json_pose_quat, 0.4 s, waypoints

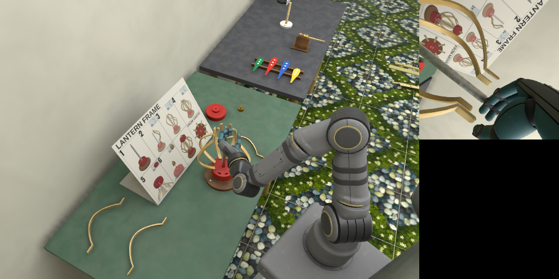R 483 -26 281, 38 -92 -12, 93 37 8, 15, tips 13 25 104, 20 53 105, 5 53 106. Base. Camera 49 503 1066, 46 -44 -77, -69 -72 0
{"arm": {"position": [0.483, -0.026, 0.281], "rotation": [0.567, 0.442, 0.602, -0.347], "gripper": 0.015, "thumb": [0.013, 0.025, 0.104], "index": [0.020, 0.053, 0.105], "middle": [0.005, 0.053, 0.106]}, "base": [0.000, 0.000, 0.000]}

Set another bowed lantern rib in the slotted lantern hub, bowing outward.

{"arm": {"position": [0.488, -0.034, 0.316], "rotation": [0.495, 0.446, 0.689, -0.285]}}
